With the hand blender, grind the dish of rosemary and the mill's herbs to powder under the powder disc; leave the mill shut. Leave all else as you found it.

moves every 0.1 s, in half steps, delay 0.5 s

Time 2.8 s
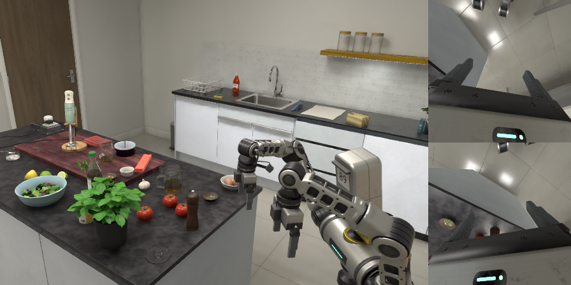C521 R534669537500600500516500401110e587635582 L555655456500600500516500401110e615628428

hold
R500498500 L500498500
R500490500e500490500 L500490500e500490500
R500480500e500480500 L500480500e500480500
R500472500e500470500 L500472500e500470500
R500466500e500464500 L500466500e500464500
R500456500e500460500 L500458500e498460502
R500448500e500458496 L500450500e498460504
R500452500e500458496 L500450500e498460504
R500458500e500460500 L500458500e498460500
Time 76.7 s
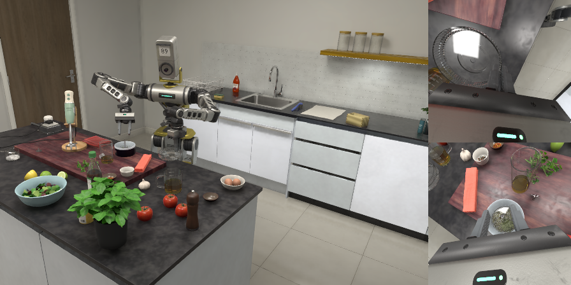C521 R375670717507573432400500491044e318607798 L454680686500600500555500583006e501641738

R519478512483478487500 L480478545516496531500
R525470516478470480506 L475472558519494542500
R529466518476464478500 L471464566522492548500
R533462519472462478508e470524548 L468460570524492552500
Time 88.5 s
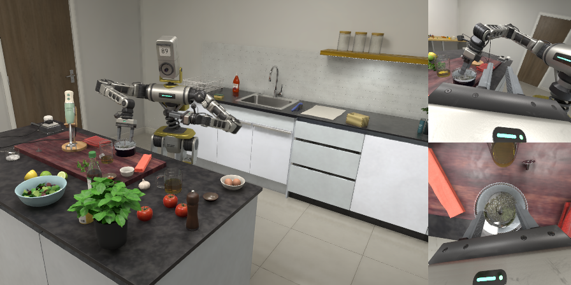C521 R374681717492595469403500526066e328616784 L439643742404490525526500597028e538672778

R500504502504500500506
R498500500502500500500
hold
hold
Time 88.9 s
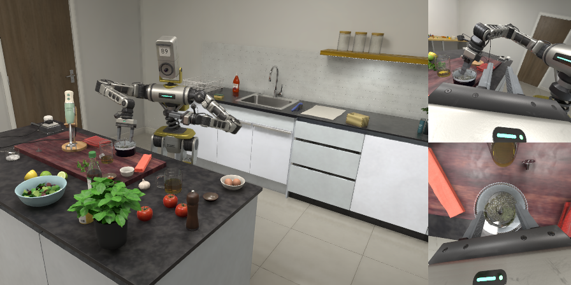C521 R374681717492595470403500526066e328615784 L439643741404490525526500597028e538672778

R500500500
hold
hold
hold
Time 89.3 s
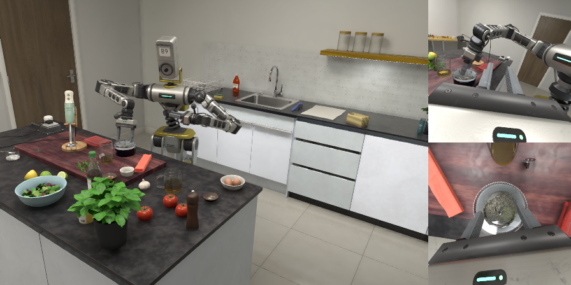C521 R374681717492595471403500526072e328616783 L439643741404490525526500597028e538672778

hold
hold
hold
hold
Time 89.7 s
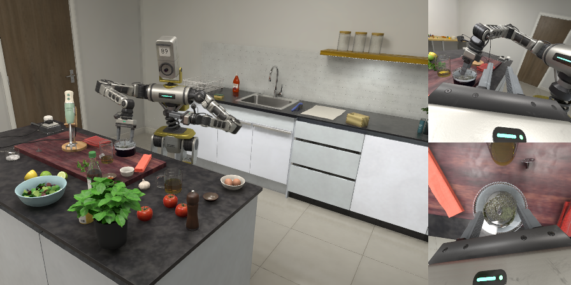C521 R374681717492596471403500526072e328616783 L439643741404490525526500597028e538672778

hold
R500478500500500500503e502482504
R498454500500500500513
R492430503498498500500
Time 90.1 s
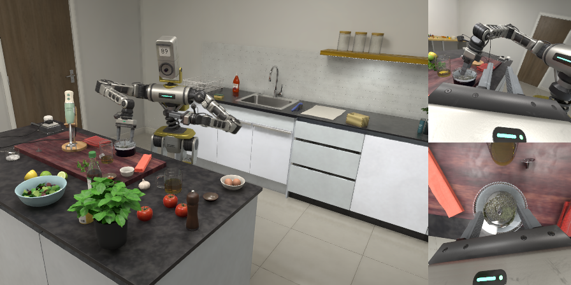C521 R374681717492596471403500526072e328616783 L439643741404490525526500597028e538672778

R481414509494496500500
R461406515488492499500
R444408520484486501500
R430414526480484500500
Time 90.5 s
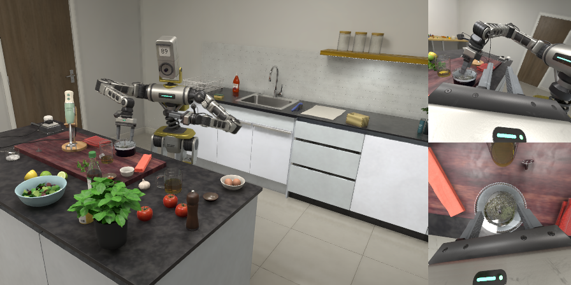C521 R374676717492595471403500526085e329612784 L439643741404490525526500597028e538671778

R421420530478482500500
R417420531478482500500
R417420531478482500500e454512593
R417420531476482502500e463518589
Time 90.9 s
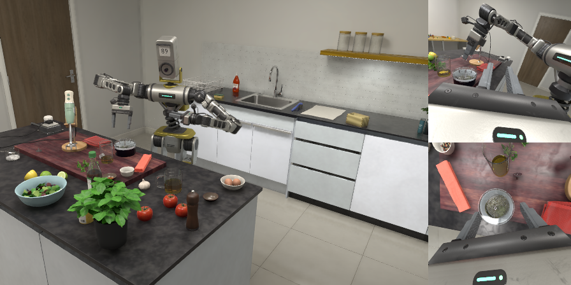C521 R368659720494593465402502521085e324607791 L439643741404490525526500597028e538672778

R419418532476480502500e471524580
R419418532476480500500e478526570
R417420529476482500503e485522561
R417422531478482500500
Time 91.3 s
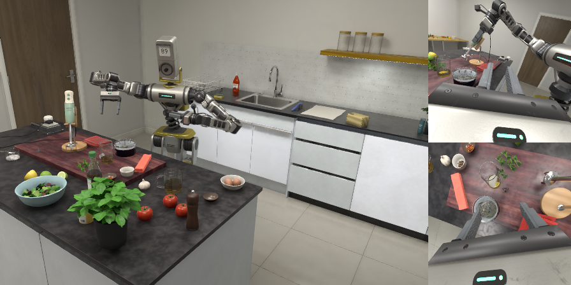C521 R348638727501585447400504505085e309608815 L439643741404490525526500597028e538671778

R415426533480482500500
R409440533482486501500
R403456530488490501500
R397478528494496502500
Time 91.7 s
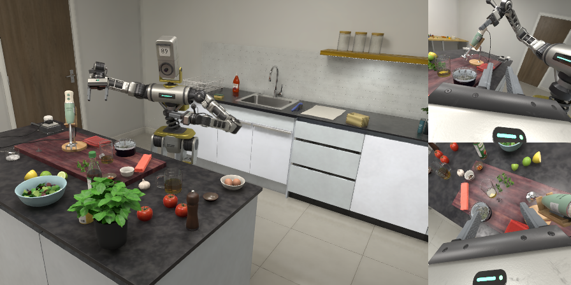C521 R332622734508575434400503491087e305613828 L439643741404490525526500597028e538671778

R398496526496498502500 L500500500
R416510517
R439520507
R466522497
